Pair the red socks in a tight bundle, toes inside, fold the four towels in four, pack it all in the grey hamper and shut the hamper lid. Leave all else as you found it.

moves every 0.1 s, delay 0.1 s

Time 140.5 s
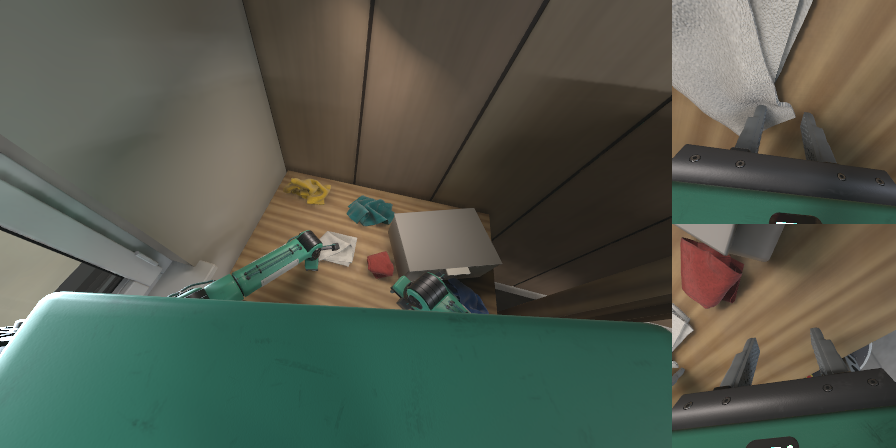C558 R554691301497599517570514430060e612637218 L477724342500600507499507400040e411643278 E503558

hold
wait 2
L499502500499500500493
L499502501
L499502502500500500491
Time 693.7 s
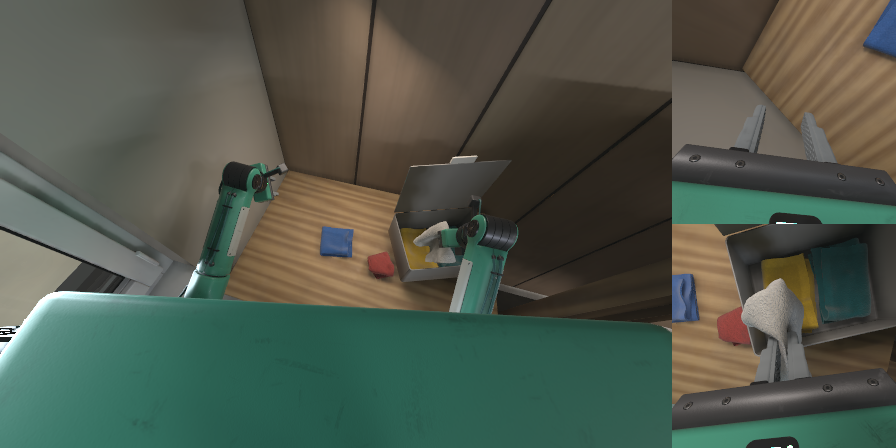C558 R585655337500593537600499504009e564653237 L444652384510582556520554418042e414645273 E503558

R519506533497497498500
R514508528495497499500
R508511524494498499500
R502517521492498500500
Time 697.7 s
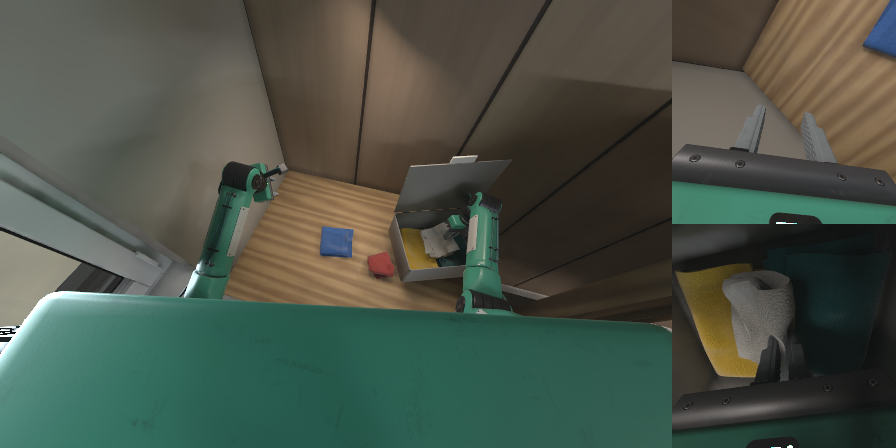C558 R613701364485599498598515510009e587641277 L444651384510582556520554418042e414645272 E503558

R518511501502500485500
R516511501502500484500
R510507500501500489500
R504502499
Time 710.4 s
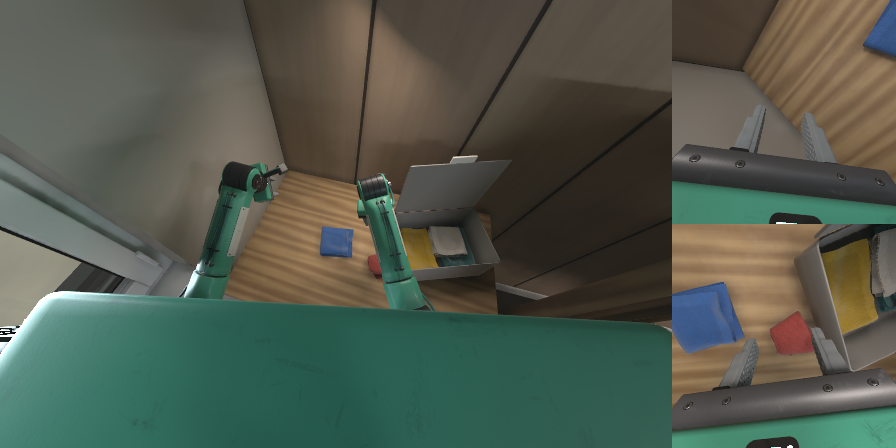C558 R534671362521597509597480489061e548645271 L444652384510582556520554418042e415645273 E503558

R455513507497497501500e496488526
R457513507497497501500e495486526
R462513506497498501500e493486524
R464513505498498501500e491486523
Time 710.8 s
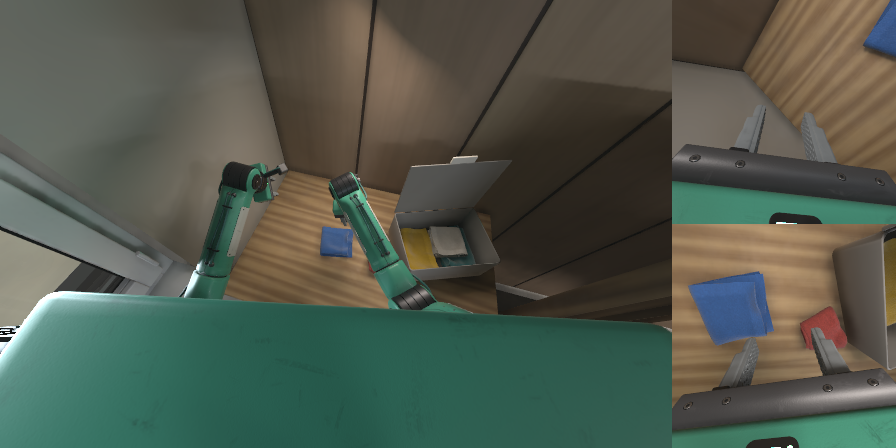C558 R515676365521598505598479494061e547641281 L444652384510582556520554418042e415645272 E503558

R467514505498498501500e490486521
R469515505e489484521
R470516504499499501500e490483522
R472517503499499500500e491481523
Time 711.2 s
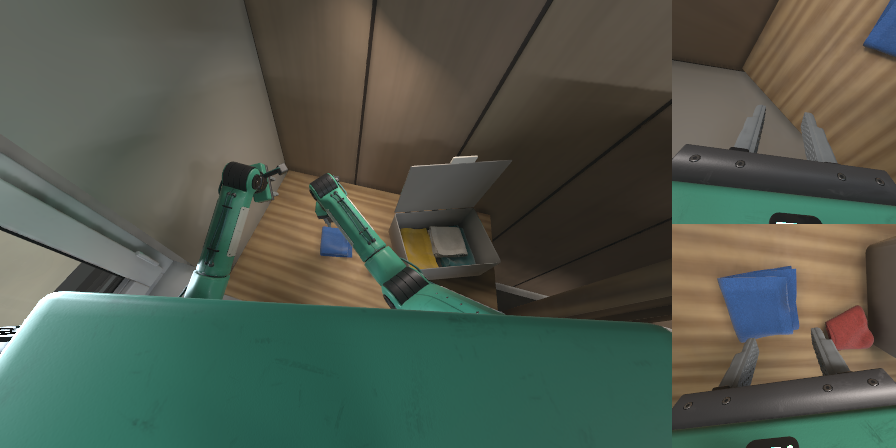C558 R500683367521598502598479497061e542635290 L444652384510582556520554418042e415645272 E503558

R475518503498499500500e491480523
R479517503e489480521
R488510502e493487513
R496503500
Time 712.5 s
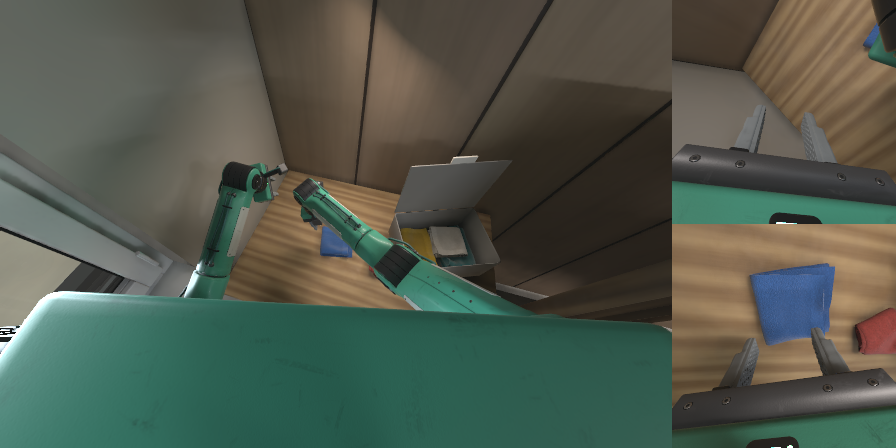C558 R488691369521598500598479500061e538626299 L445652384510582556520554418042e415645272 E503558

hold
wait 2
R501501499 L501501499
R501507499e498506502 L501507499e502508501
R501516499e498515502 L501516499e502517501
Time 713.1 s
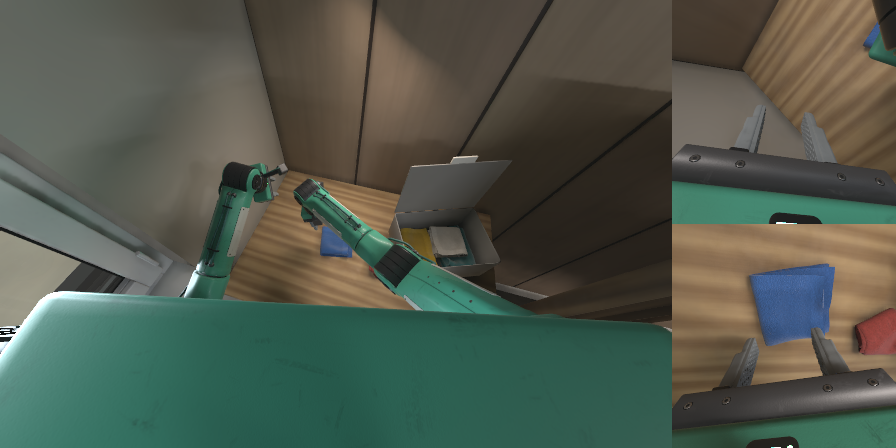C558 R488692369521598500598479500061e538626299 L444652384510582556520554418042e415645272 E503558

R501523499e498520502 L501523499e502523501
R501525500e497520502 L501525499e501522500
R501524499e498519502 L501524499e500522500
R501521498e499520501 L501521498e500521501
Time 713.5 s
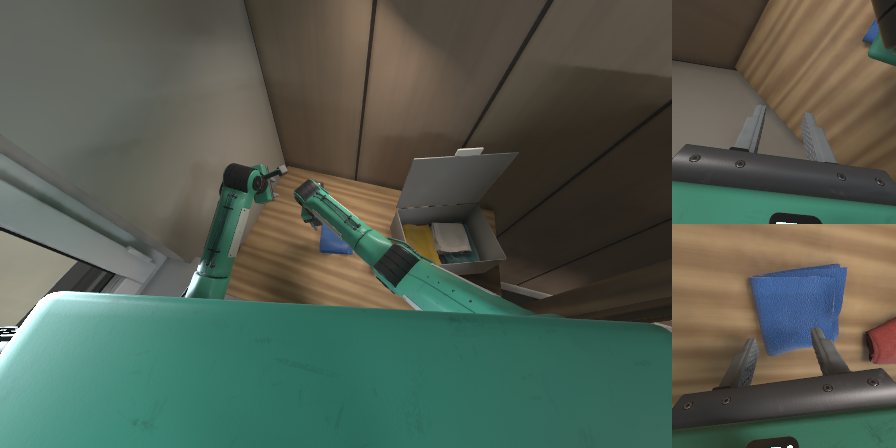C558 R488693369521598500598479500061e538625299 L445653384510582556520554418042e415644272 E503558

R501519498e499520501 L501519498e500521502
R501516499e499520502 L501515499e501521504
R501509499e500515502 L501508499e501515505
hold
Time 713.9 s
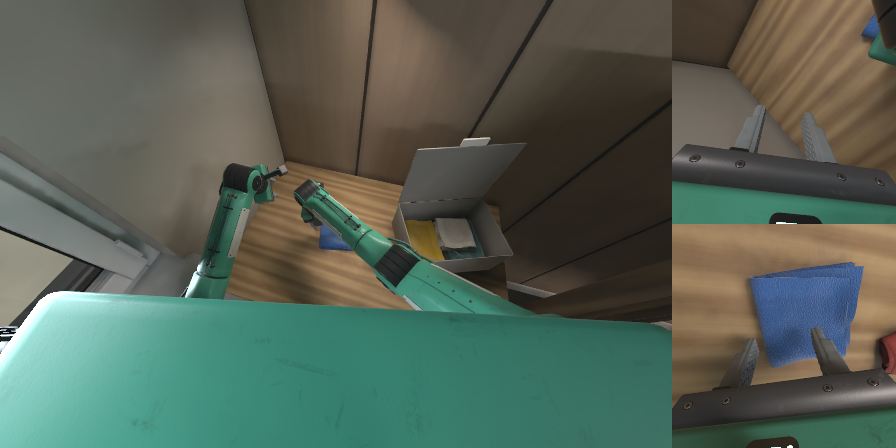C558 R488692369521598500598479500061e538625299 L444652384510582556520554418042e415644272 E503558

L501499499
hold
hold
R501509501
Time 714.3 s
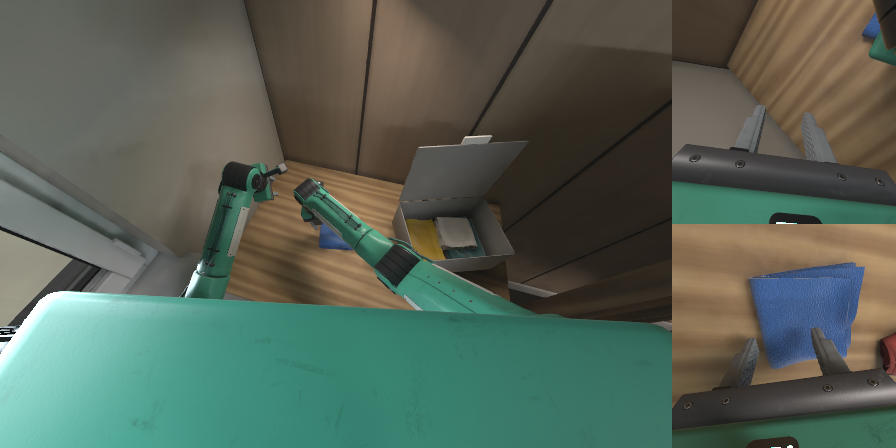C558 R488691369521598500598479500061e538626300 L444651384510582556520554418042e415645272 E503558

R501518503e494492507
R501520503e495490510
R501515502e495491508
R501513500e495493505
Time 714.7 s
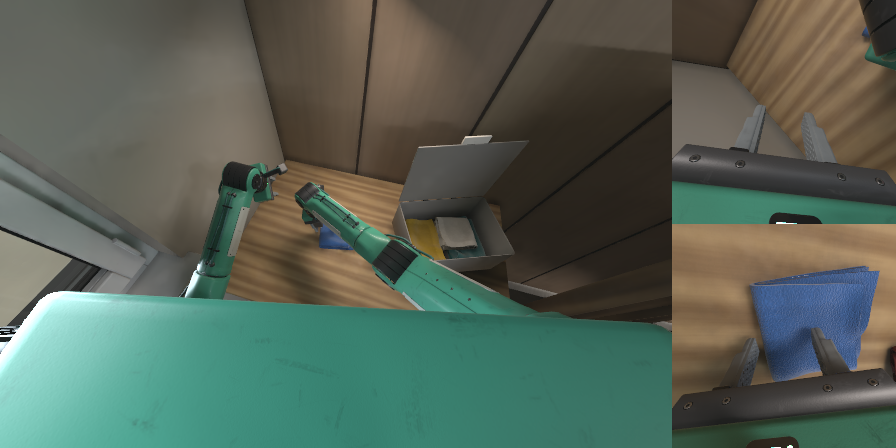C558 R488698371521598500598479500061e537624301 L444652384510582556520554418042e415645272 E503558

R501511499e495494504
R502508499e496494505
R502505499e497494505
R501503499e497496503
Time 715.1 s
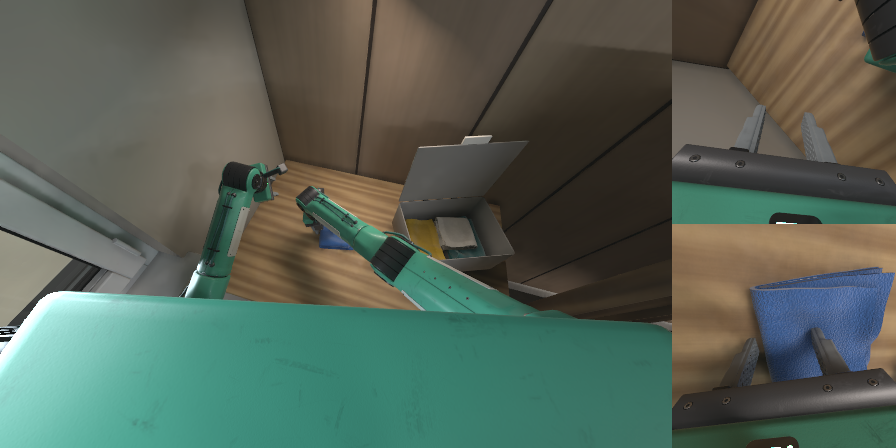C558 R488703371521598500598479500061e535622303 L444652384510582556520554418042e415645272 E503558

hold
hold
hold
R504502499500500500494
R506502499500500500488
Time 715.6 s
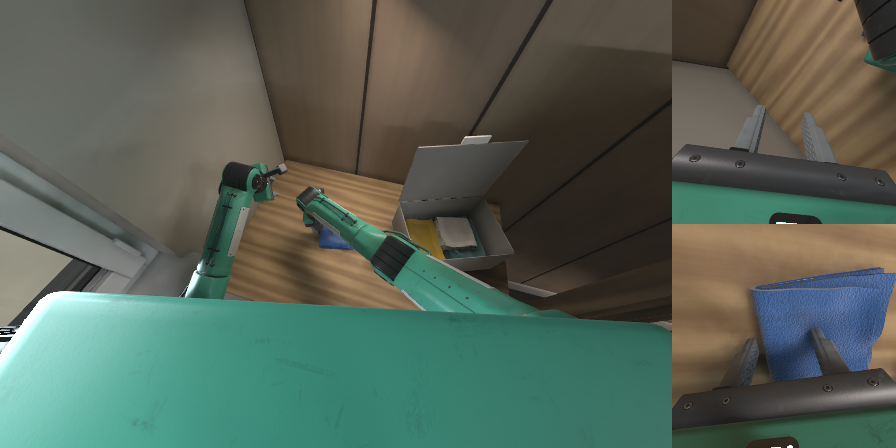C558 R488703371521598500598479500061e535622304 L444652384510582556520554418042e415645273 E503558

R507502499
R506501498500500500490
R506501498500500500490
R504502498500500500494
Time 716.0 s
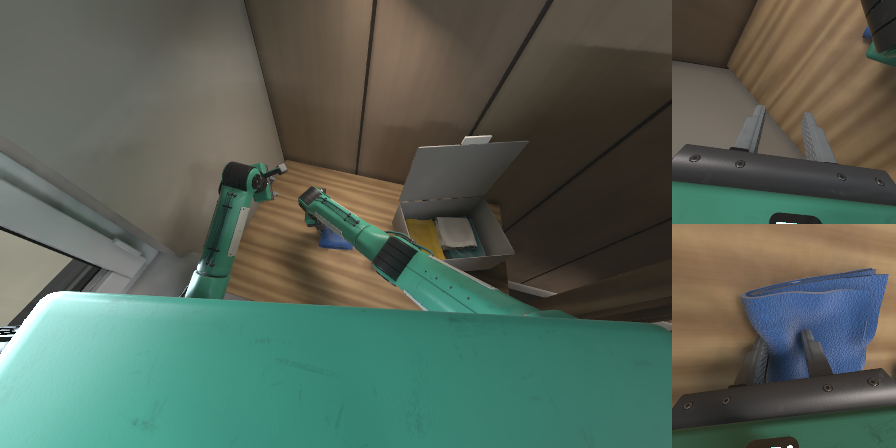C558 R490703371521598500598479500039e537622303 L444652384510582556520554418042e415645272 E503558

R505502498
R505502498500500501491
R505503498
R505504497500500501492
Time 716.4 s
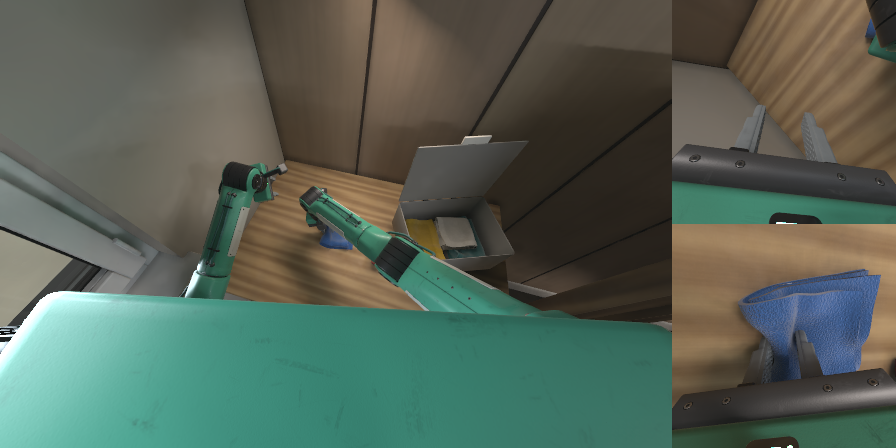C558 R491703371521598500598479500026e538623303 L444652384510582556520554418042e415645273 E503558

R506504497
R505505497499501500490
R506505497499501500490
R506506497499500501491
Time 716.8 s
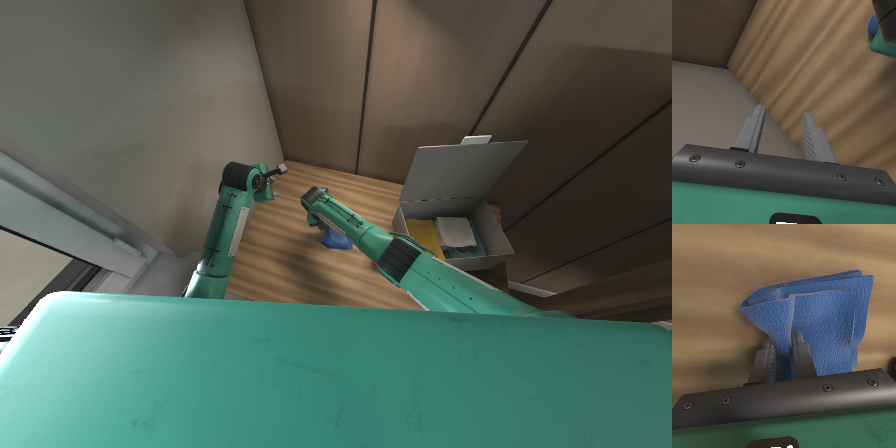C558 R492702372522598500598478499018e539624303 L444652384510582556520554418042e415645273 E503558

R506506497499500501491
R506507497499500500491
R506507497499500500492
R505506497499500500492
R506501497
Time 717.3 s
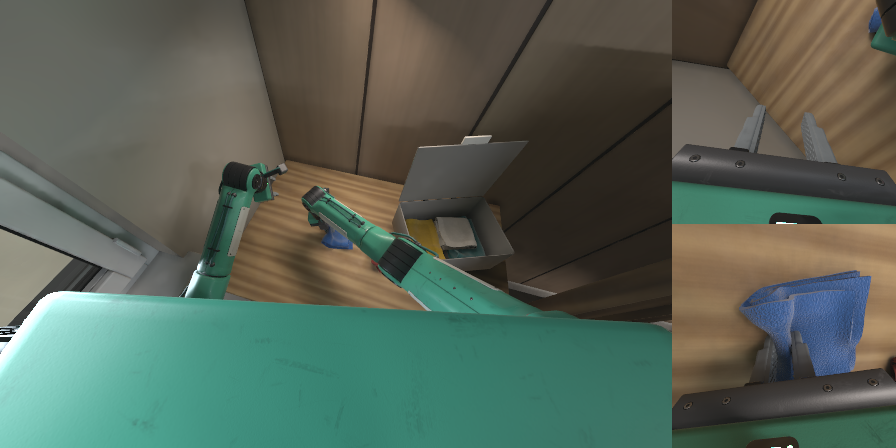C558 R493702372521598501598479500017e541624303 L444652385510582556520554418042e415645273 E503558

R507495497
R508490497
R507484498
R507479498
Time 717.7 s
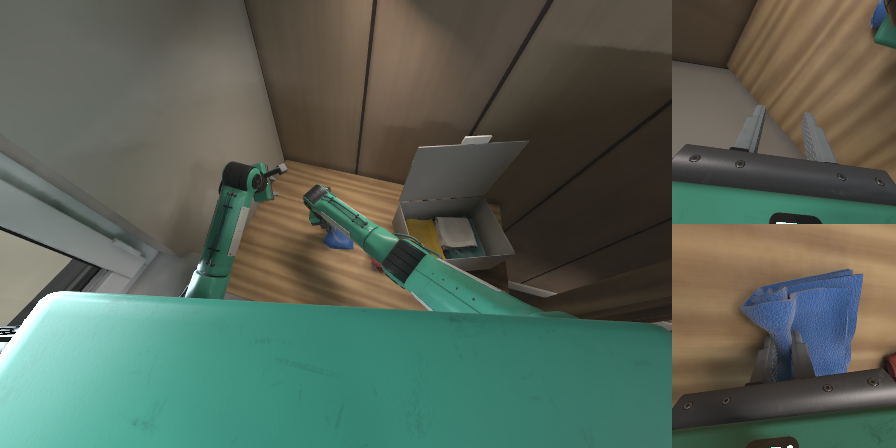C558 R495700371521598500598479500016e543625302 L445652384510582556520554418042e415645272 E503558

R507477498
R505484498
R502493498500500500500
R501499499
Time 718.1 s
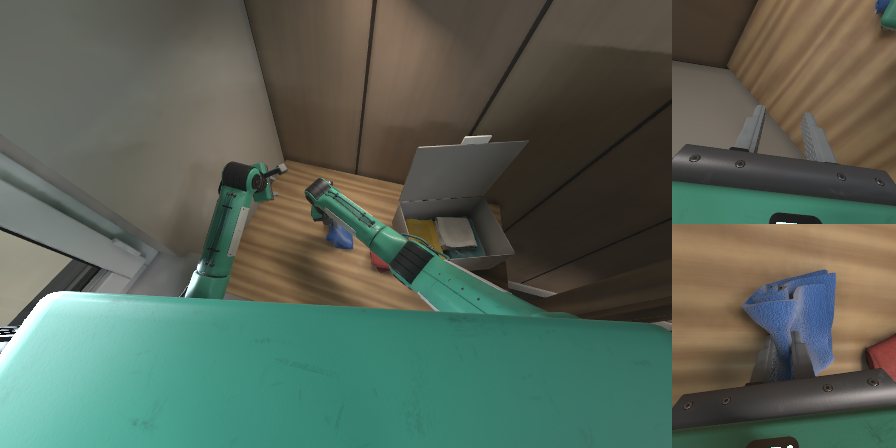C558 R497692371521598500598479500016e548626302 L444651384510582556520554418042e415645272 E503558

hold
R501499499
hold
R501497499 L501497498
R501491499e500489503 L501491499e501491502
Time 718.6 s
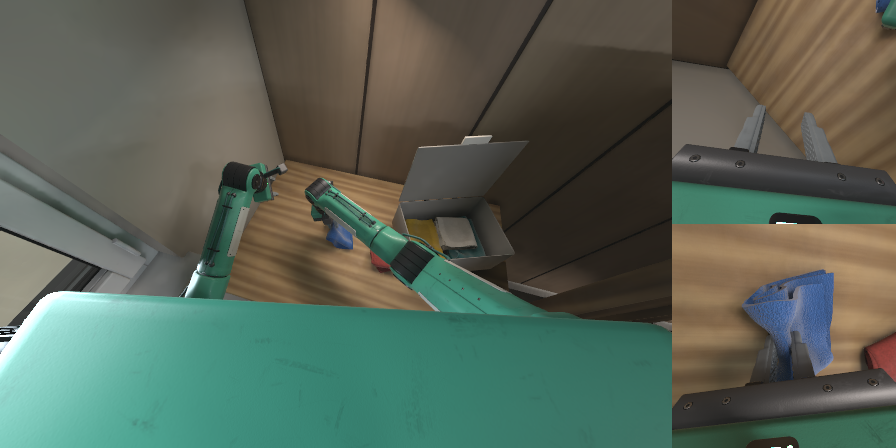C558 R497692371521598500598479500016e548627302 L444652384510582556520554418042e415645272 E503558

R501482499e500480503 L501482499e501482502
R501474499e500475502 L501474499e500476503
R501471498e500476502 L502471498e500476504
R501473499e499476502 L501473499e500477504
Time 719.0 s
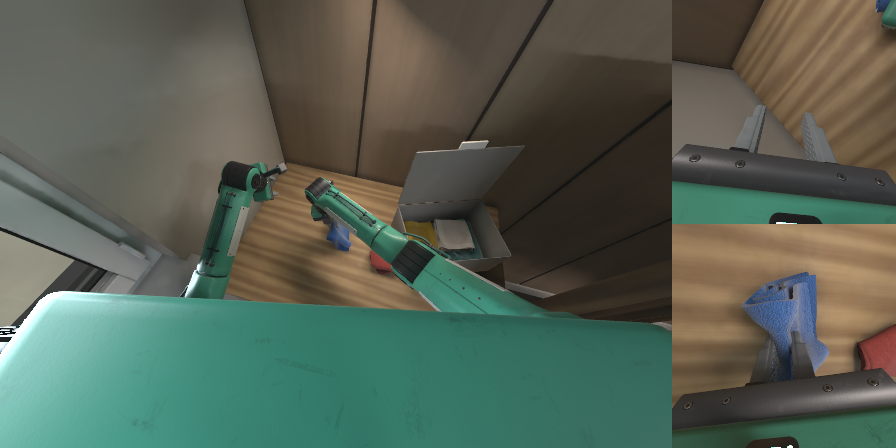C558 R497691371521598500598479500016e549626302 L444651384510582556520554418042e415645272 E503558

R501477499e498476502 L501476499e501478502
R501479499e498477501 L501479499e501478501
R501482499e497477501 L501482499e501479499
R501489499e496483501 L501490499e501485499
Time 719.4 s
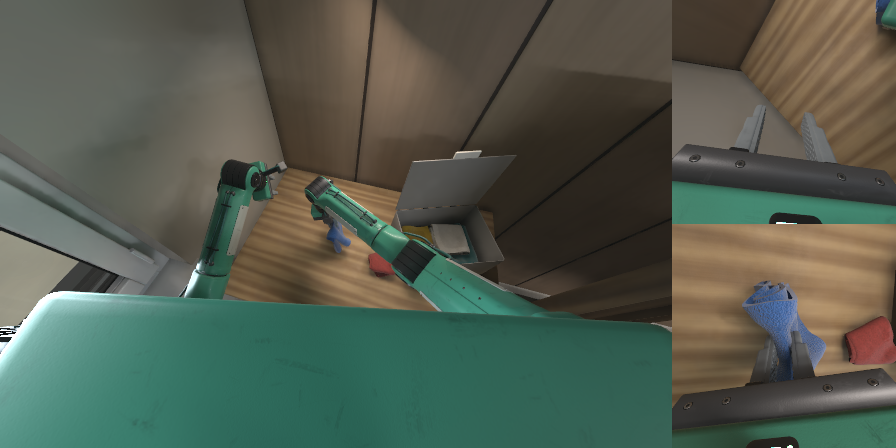C558 R497690371521598500598479500016e549626303 L444650384510582556520554418042e415645273 E503558

hold
hold
R501499499 L501498499
hold
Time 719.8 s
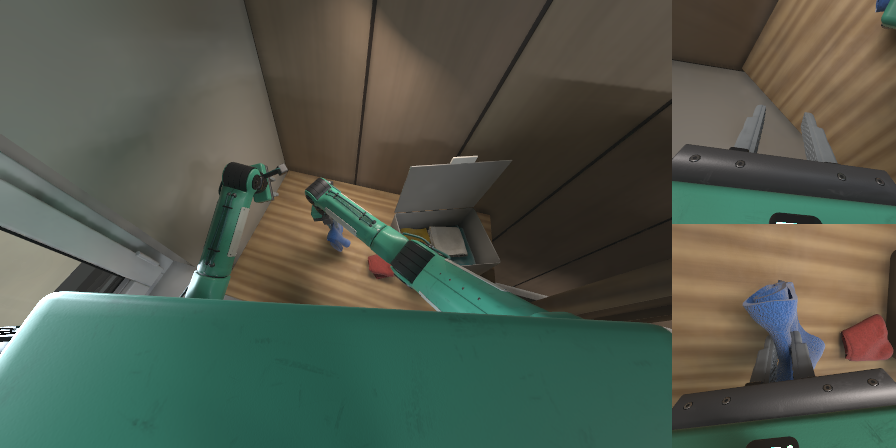C558 R497692371521598500598479500016e548626303 L444652384510582556520554418042e415645272 E503558

hold
hold
hold
hold
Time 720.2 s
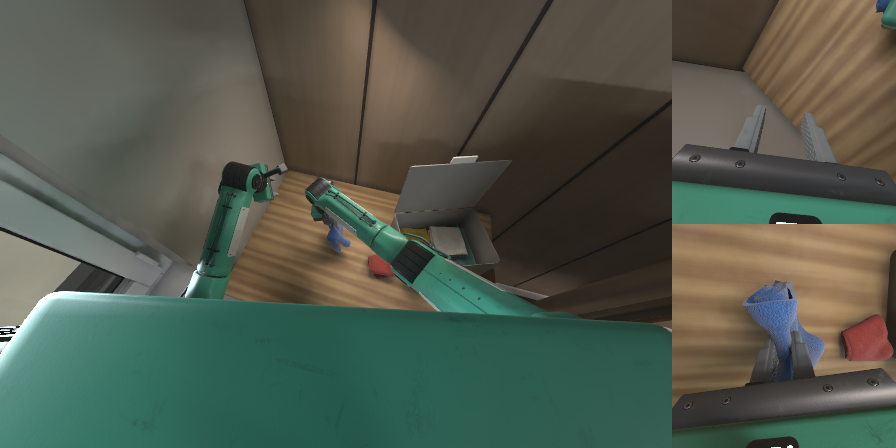C558 R497692371521598500598479500016e549626302 L444651384510582556520554418042e415645272 E503558

hold
hold
hold
hold
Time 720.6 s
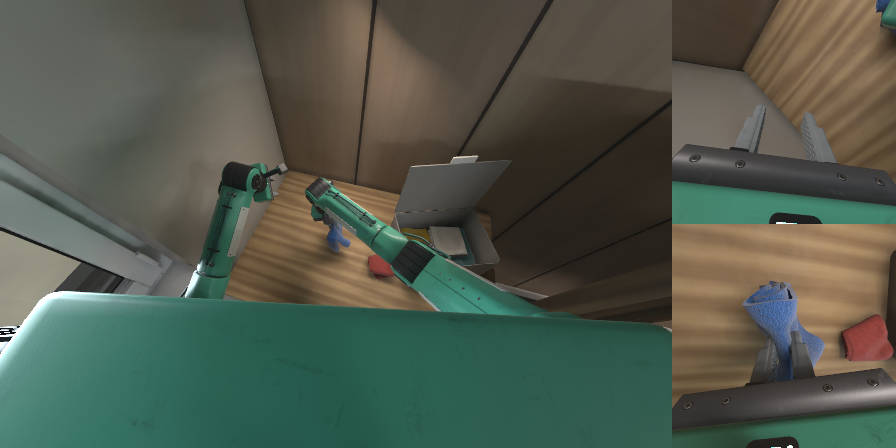C558 R497692371521598500598479500016e549626302 L444652384510582556520554418042e415645272 E503558

hold
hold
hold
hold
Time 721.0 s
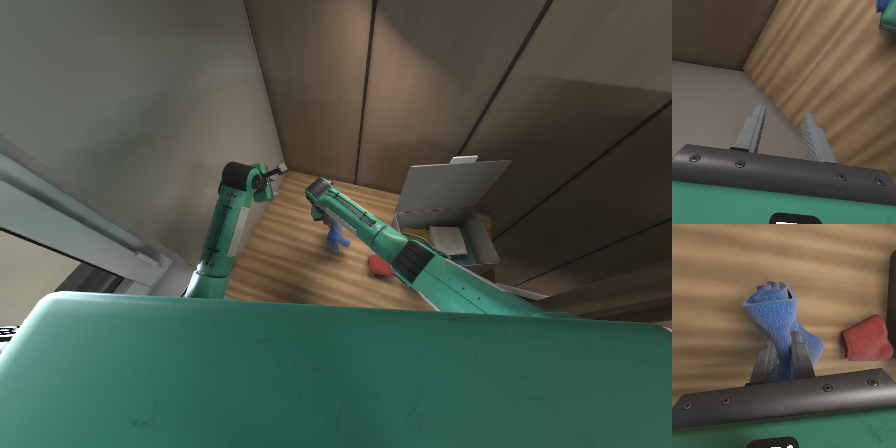C558 R497692371521598500598479500016e549626302 L444651384510582556520554418042e415645272 E503558

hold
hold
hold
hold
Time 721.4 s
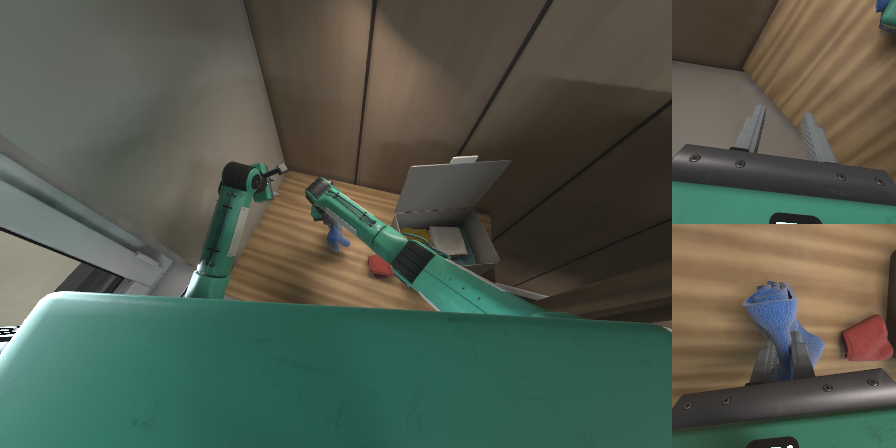C558 R497692371521598500598479500016e549626302 L444651384510582556520554418042e415645272 E503558

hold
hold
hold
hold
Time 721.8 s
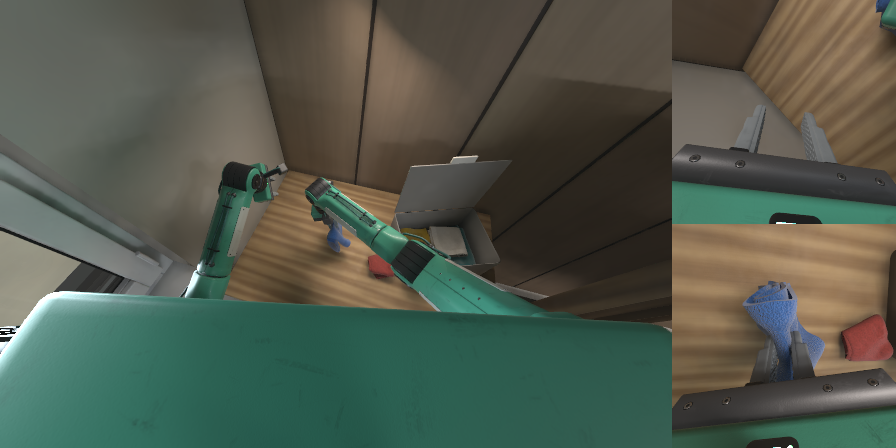C558 R497692371521598500598479500016e549626302 L444651384510582556520554418042e415645272 E503558

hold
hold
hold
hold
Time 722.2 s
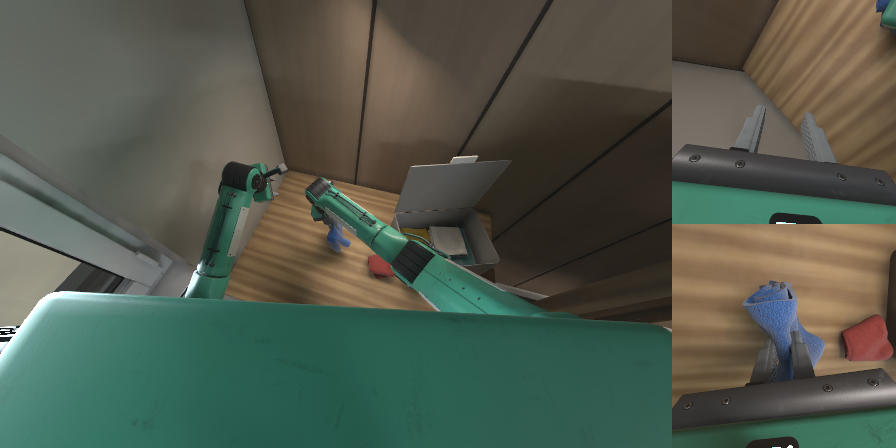C558 R497692371521598500598479500016e549626302 L444651384510582556520554418042e415645272 E503558

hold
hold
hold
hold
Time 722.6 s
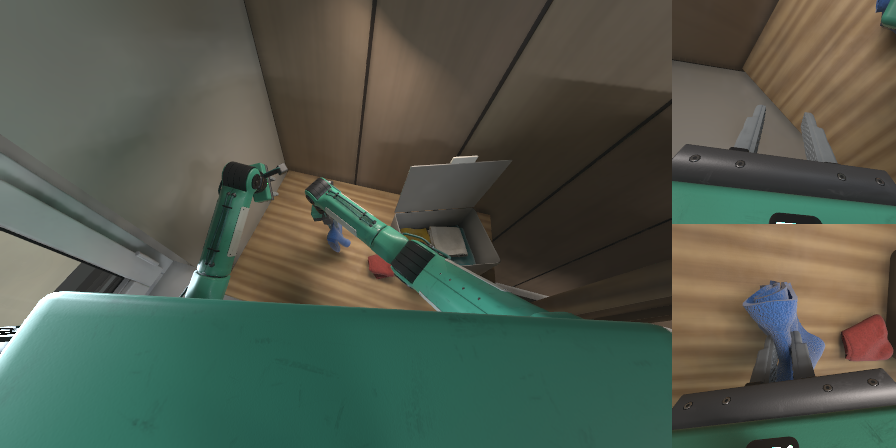C558 R497692371521598500598479500016e549626302 L444651384510582556520554418042e415645272 E503558

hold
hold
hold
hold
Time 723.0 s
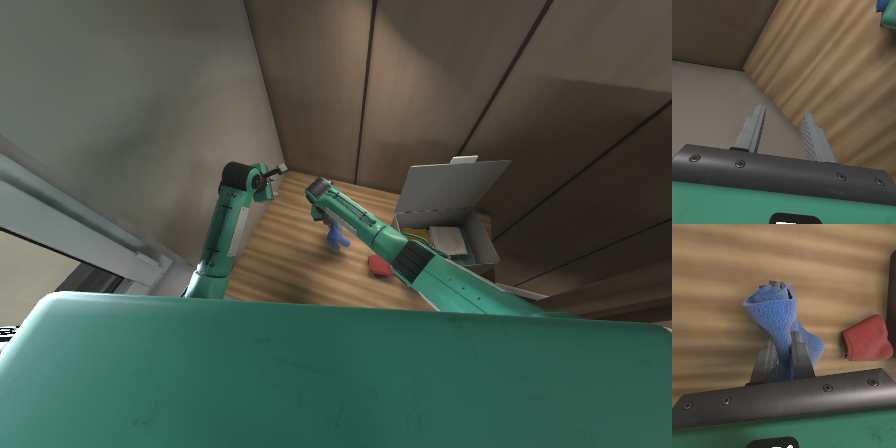C558 R497692371521598500598479500016e549626302 L444651384510582556520554418042e415645272 E503558

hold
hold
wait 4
Re491503494
R500499499e485507488
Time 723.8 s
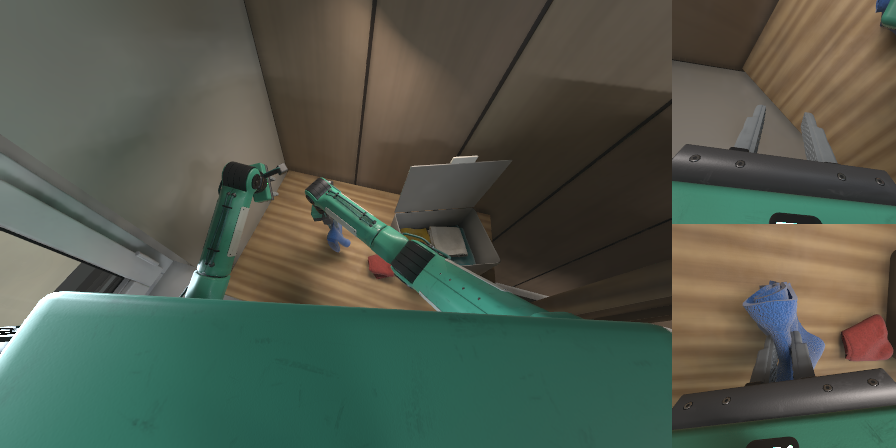C558 R497692371521598500598479500016e549626302 L444651384510582556520554418042e415645272 E503558

Re482507486
Re481506487
Re483504488
R501499498
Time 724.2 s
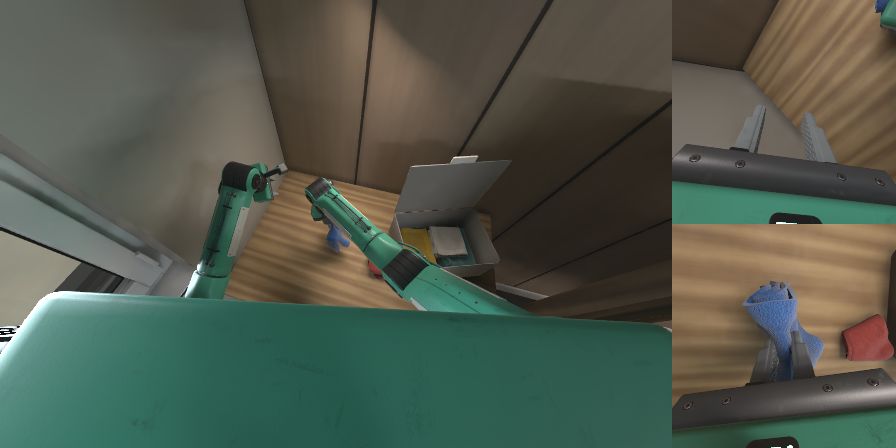C558 R497692371521598500598479500016e542630297 L444651384510582556520554418042e415645272 E503558

hold
hold
hold
hold
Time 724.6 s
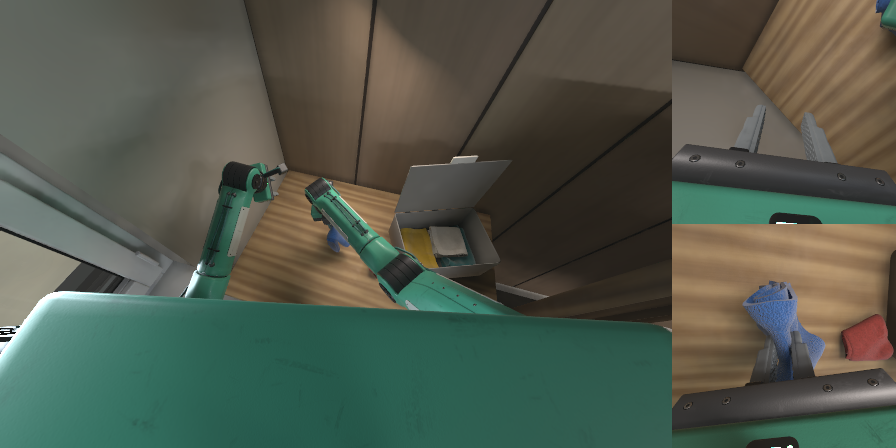C558 R497692371521598500598479500016e540630295 L444651384510582556520554418042e415645272 E503558

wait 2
R502497499501500500500
R509485498505502499500
R516472497508504497500
R522465496510504496500
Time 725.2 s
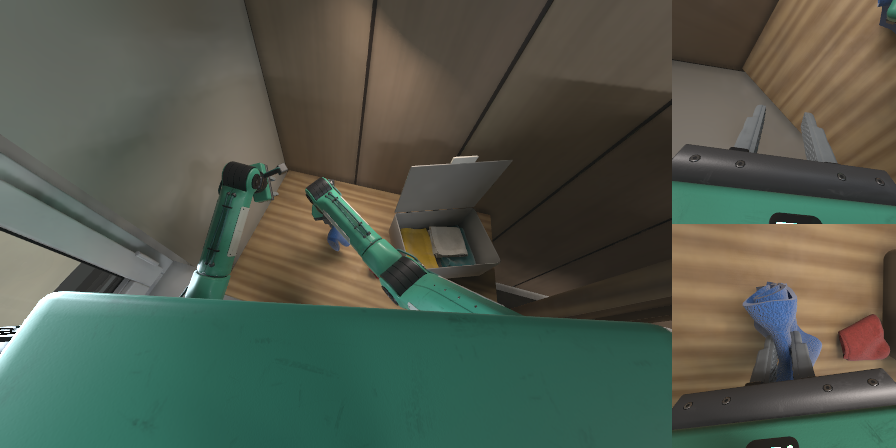C558 R499688370522597504598478497016e542632294 L445652384510582556520554418042e416645272 E503558

R524466496511505496500
R527468495510505496500
R529469494509504497500
R533469493508503497500
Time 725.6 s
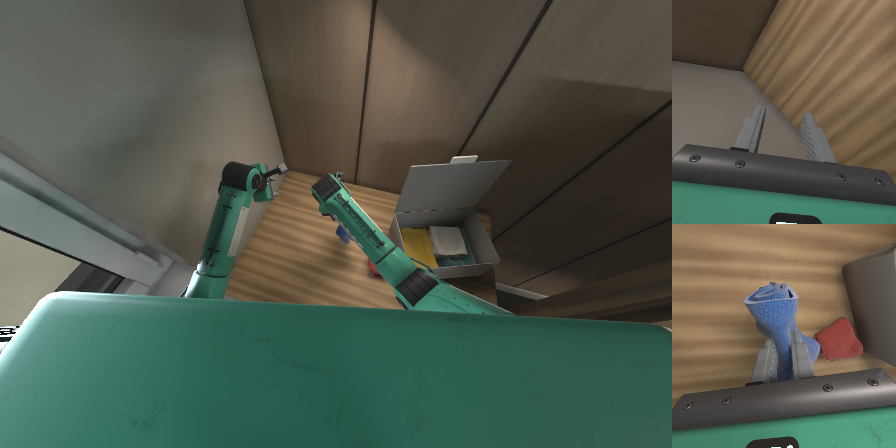C558 R509674369527595517596475488016e551637289 L444651384510582556520554418042e415645272 E503558

R536469491507503498500
R539470491507502498500
R542473490506502498500
R544478490506502498500
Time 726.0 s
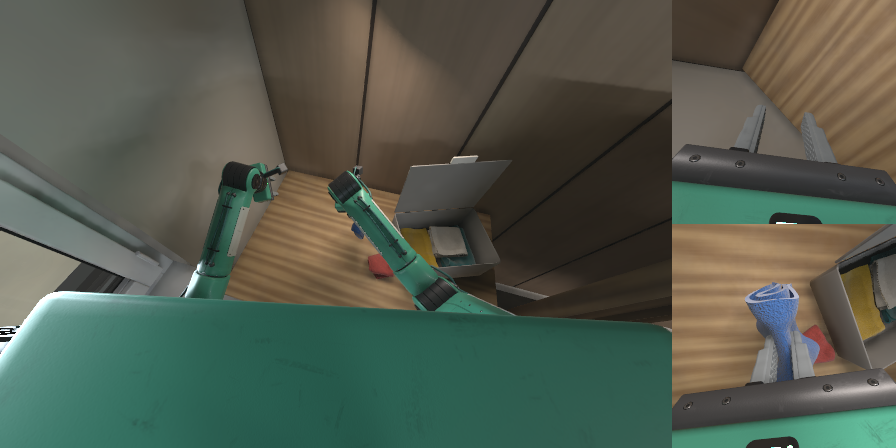C558 R523662366529592526595474483015e563640284 L444651384510582556520554418042e415645272 E503558

R544483490505502498500
R545489490502501499500
R546493490498500500500
R547496490496500500500e533497491
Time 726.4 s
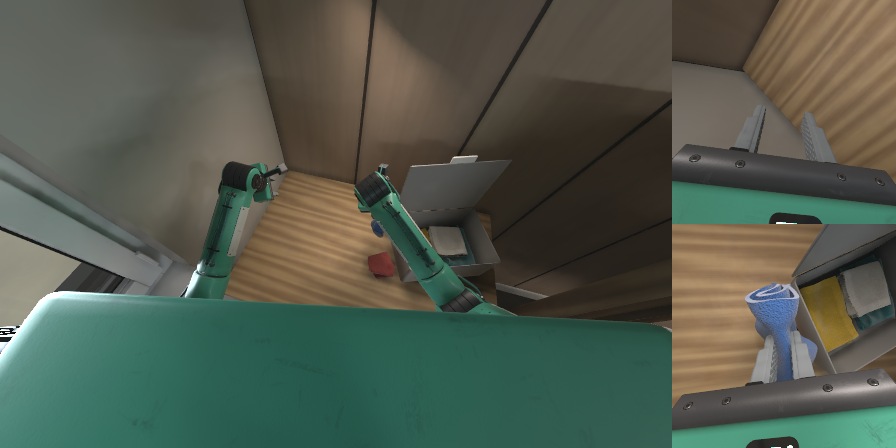C558 R541656363530590531595474481015e577642279 L444651384510582556520554418042e415645272 E503558

R548496490496500500500
R548497490496500500500
R546498490495499501500
R545499491495498501500
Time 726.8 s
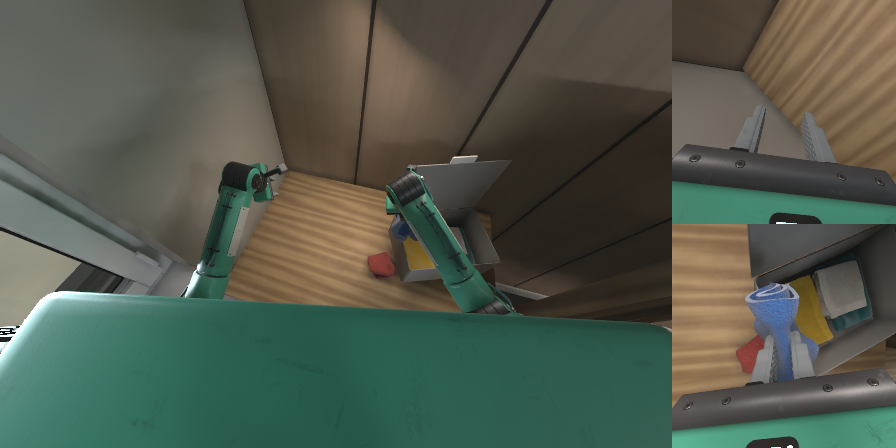C558 R561655359529592525595474484015e590641274 L444651384510582556520554418042e415645272 E503558

R542501493496498501500
R527501495
R510500497499500499500
R500499499
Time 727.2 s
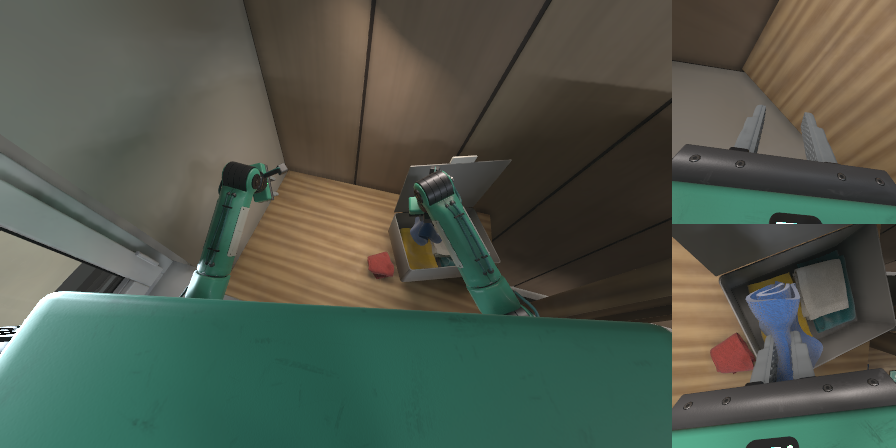C558 R575656357527594522596475488016e600639269 L444651384510582556520554418042e414645273 E503558

hold
hold
hold
R500499498
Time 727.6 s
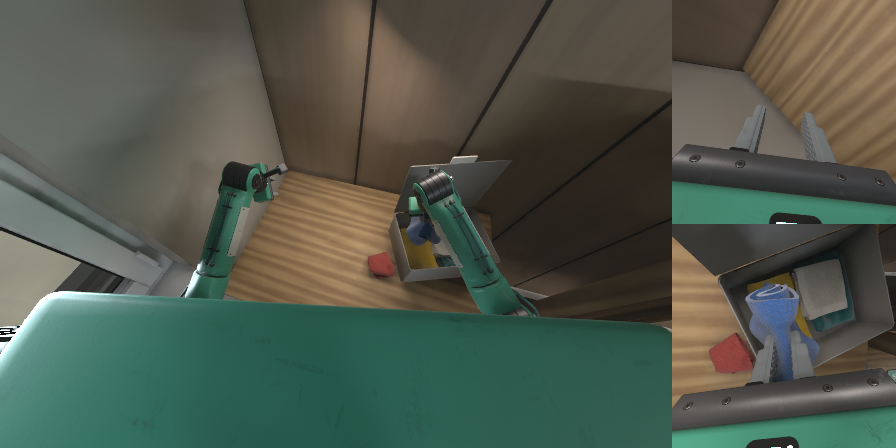C558 R575656357528594521596474488015e601639269 L444652384510582556520554418042e415645272 E503558

R499499498
hold
hold
hold
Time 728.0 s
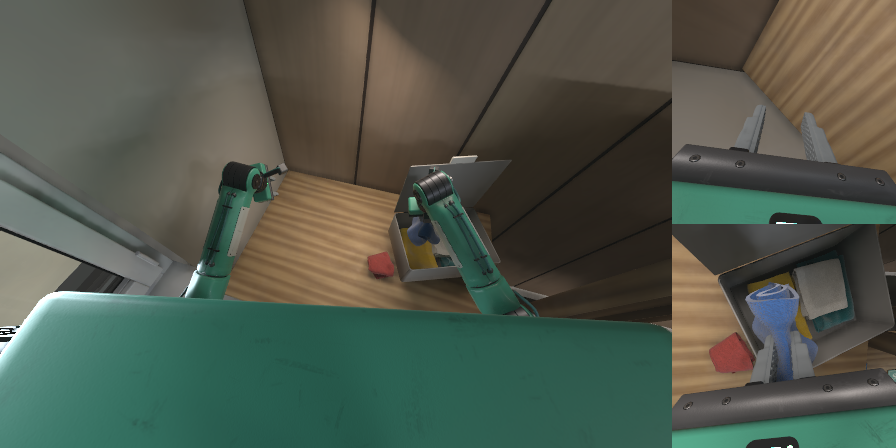C558 R574656357528594522596474488015e601639269 L444651384510582556520554418042e415645272 E503558

hold
hold
hold
R518503498498499501500
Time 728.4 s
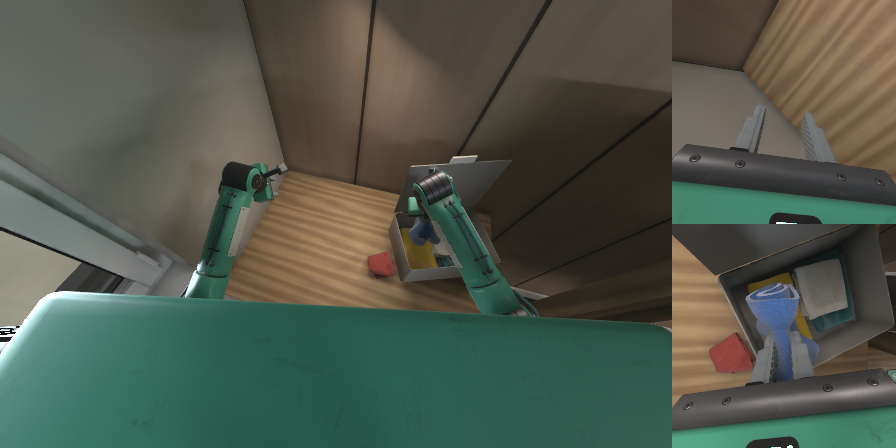C558 R574656357528594522596474488015e601639269 L444651384510582556520554418042e415645272 E503558

R536507497496498501500
R546510497496497501500
R544511498496496501500
R539511500496496501500
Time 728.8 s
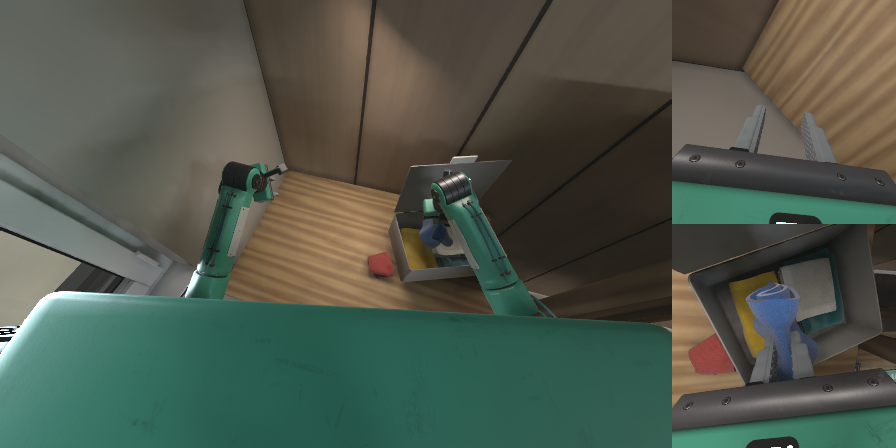C558 R588659357526595518596475492016e607637266 L444651384510582556520554418042e415645272 E503558

R533512501495496501500
R529514502496496502500
R526516503498495503500
R524518504499495503500
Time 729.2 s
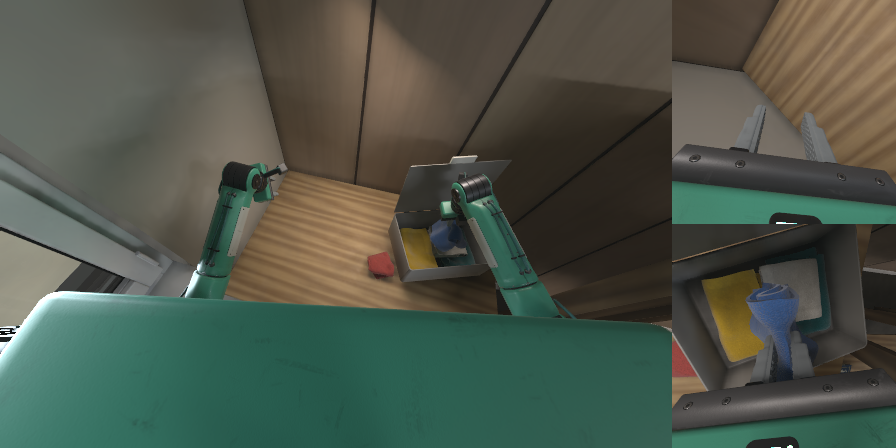C558 R602665358523596513597477499016e614634263 L444651384510582556520554418042e415645272 E503558

R523520504499495502500
R520520505498495503500
R518520505498495503500
R515517505495497500500
